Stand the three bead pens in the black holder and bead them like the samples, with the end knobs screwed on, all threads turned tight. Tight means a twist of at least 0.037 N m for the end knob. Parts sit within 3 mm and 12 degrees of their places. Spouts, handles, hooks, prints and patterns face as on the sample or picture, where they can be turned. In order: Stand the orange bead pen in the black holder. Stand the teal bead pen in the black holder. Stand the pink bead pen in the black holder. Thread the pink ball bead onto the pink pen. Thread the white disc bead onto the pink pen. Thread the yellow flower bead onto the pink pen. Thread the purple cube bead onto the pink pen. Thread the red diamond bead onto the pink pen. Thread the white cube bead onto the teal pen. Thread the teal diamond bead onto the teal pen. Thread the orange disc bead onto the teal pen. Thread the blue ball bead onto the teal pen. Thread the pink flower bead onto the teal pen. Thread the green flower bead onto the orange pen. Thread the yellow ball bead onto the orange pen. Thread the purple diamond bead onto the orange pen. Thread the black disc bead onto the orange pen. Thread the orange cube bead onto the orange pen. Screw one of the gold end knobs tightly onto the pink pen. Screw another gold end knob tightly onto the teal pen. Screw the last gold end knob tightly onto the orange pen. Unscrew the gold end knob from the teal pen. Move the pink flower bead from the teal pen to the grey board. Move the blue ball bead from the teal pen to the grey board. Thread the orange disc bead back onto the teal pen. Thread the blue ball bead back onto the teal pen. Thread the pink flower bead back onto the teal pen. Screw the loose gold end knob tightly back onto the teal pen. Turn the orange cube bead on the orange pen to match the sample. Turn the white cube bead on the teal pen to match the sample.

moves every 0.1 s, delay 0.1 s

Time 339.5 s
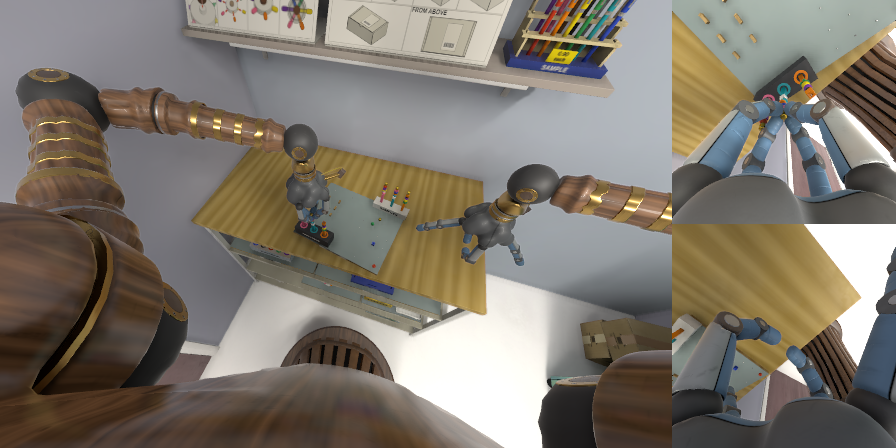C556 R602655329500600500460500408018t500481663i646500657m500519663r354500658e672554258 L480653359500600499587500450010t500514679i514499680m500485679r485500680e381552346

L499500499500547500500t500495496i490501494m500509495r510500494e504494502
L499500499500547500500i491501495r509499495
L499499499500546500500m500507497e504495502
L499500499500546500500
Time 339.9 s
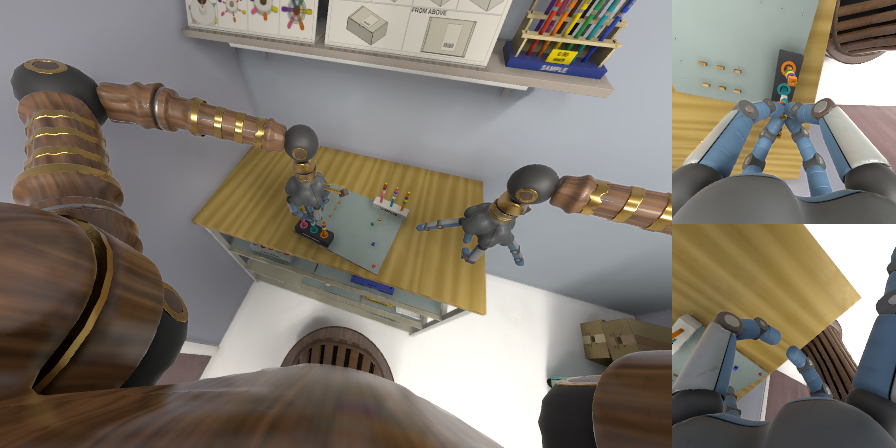C556 R602655329499600500460500408018t500481663i646500657m500519663r354500658e672554258 L480653359499600500532500405007t500513678i513500678m500486678r486500678e382550347

L499500499500547500500e502495501
L500499499500547500500m501506496
L500499499500546500500e505494502
L499499499500546500500
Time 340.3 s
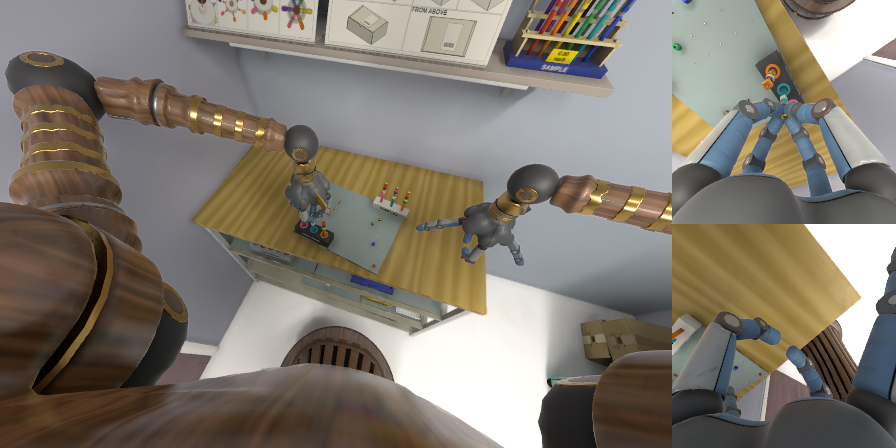C556 R602655329500600500461500408018t500481663i646500657m500519663r354500658e672554258 L480653359499600500461500408007t500513678i513500678m500486678r486500678e383547347

L499499499500546500500
L499500499500546500500e503496501
L499500499500547500500
L499499499500547501500e505496502
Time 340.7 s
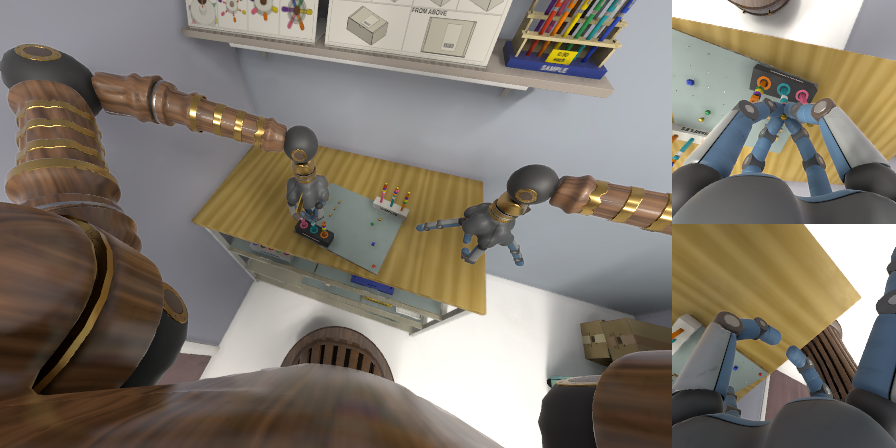C556 R602655329500600500460500408018t500481663i646500657m500519663r354500658e672554258 L480653359500600501410500457008t500513678i513500678m500486678r486500678e383545347

L499499500500546501500
L500499500500546500500e503496501
L499500499500547500500
L499500499500547500500e503496501
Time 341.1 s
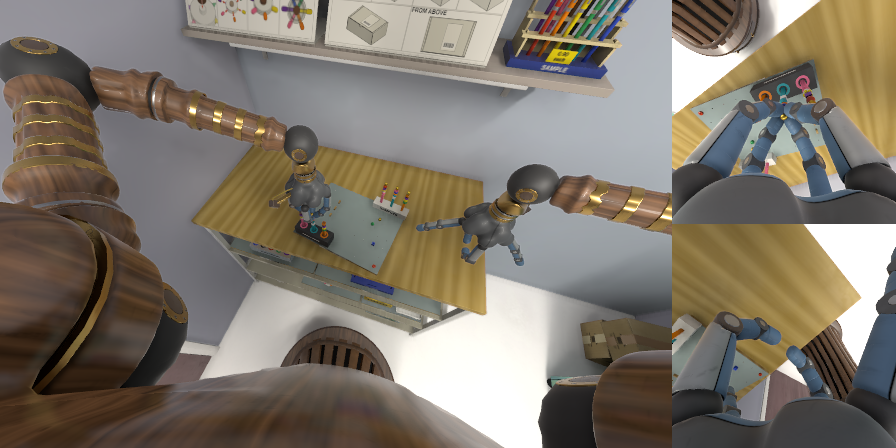C556 R602655329500600500461500408018t500481663i646500657m500519663r354500658e672554258 L480653359500600501404499528008t500513678i513500678m500486678r486500678e384543347

L499499499500546500500
L499499499500546500500e504497501
L499500499500547500500
L499499499500547500500e501497500
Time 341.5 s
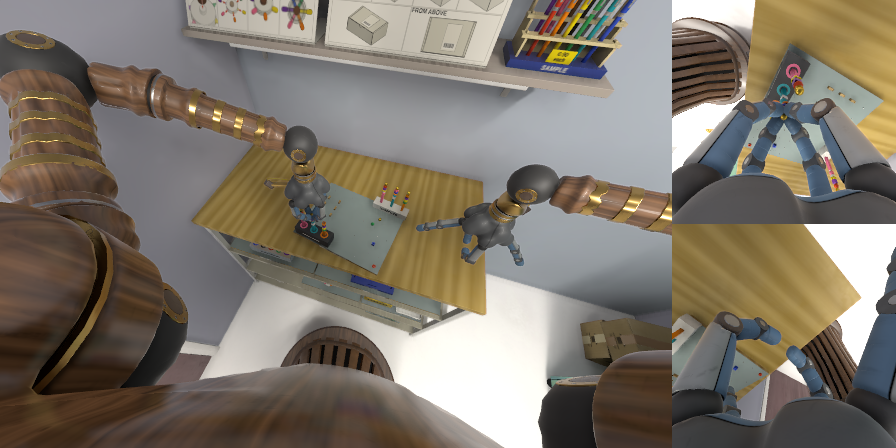C556 R602655329500600500461500408018t500481663i646500657m500519663r354500658e672554258 L480653359500600501446499584008t500513678i513500678m500486678r486500678e385541347

L499499499500546500500
L500500499500546500500e504498502
L499500499500546500500
L499499499500547500500e503498501
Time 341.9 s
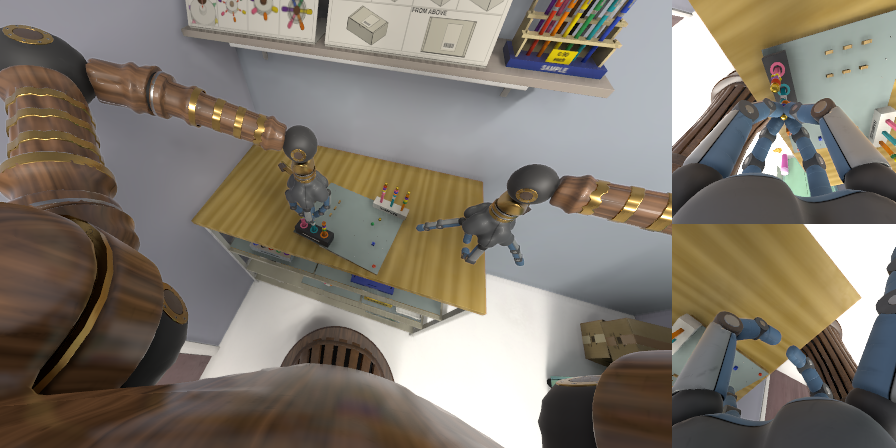C556 R602655329500600500460500408018t500481663i646500657m500519663r354500658e672554258 L480654359500600500515500599008t500513678i513499678m499486678r486501678e385540347

L499499499500547500500
L499500499500546500500e503498501
L499500499500544500500t500496498i492504495m503507497r508496496
L500499499500529500500
